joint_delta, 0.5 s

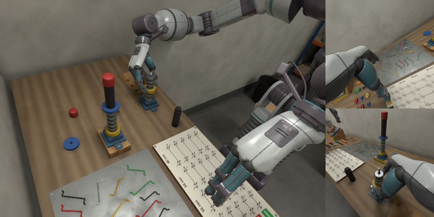R joints 0 50 14 115 85 -68 -1, 491 -366 98, -17 47 -86, 94 34 0, 27, tips 23 24 153, 22 88 155, 9 56 79. L joints 65 47 -49 132 41 -100 62, 584 143 256, 0 0 -100, -100 0 0, 119, tips 21 13 152, 30 -130 154, 6 -130 154. Torso joints 539. Base. Camera 874 216 644, -46 -56 -69, -83 55 11

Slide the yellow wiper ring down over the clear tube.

R494480476472484522464485t501510499i501490498m500500500 B500500500
